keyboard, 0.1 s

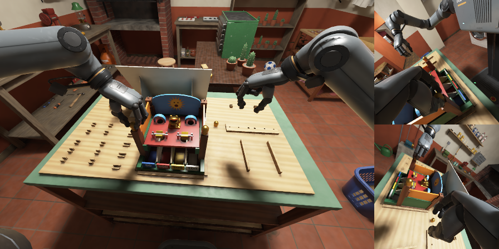R 208 294 371, -1 100 0, -83 0 56, 30, tips 17 24 124, 26 70 125, 6 70 124, -13 40 67. L -173 322 319, -2 100 -6, -100 -2 8, 13, tips 18 -30 123, 25 -59 125, 6 -60 124, -14 -43 56. Base. Head 3 46. Camera 541, 0 72 70, 100 0 0

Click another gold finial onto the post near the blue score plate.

L> f3 x13 thumb -2 0 0
